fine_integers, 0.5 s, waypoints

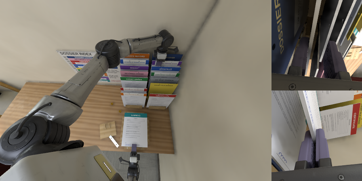R 162 19 75, 77 63 -1, 0 0 100, 4. L 684 248 463, -3 -2 -100, -77 -64 4, 27. Base. Head 42 62. Camera 208 43 951, 35 31 -88, 67 -74 0
16175,1873,7543,8046,16985,16881,358,68365,24821,46261,28129,-13261,-263,2704,0,0,0,7317,10813

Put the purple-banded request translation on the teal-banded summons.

16178,1892,6388,8013,16933,16919,0,68283,24830,46225,28126,-13271,-274,54,-10,-12,1,7311,10814
